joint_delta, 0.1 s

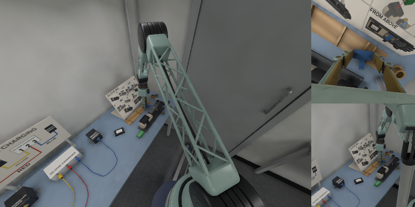R joints -6 60 87 0 33 117, 907 97 37, 1 0 -100, 94 -35 1, 83. Torso joints 223. Base. Head -14 44. Camera 60 189 857, 70 -18 -69, -25 -97 0

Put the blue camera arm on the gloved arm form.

R500500500500500500461 B500500500
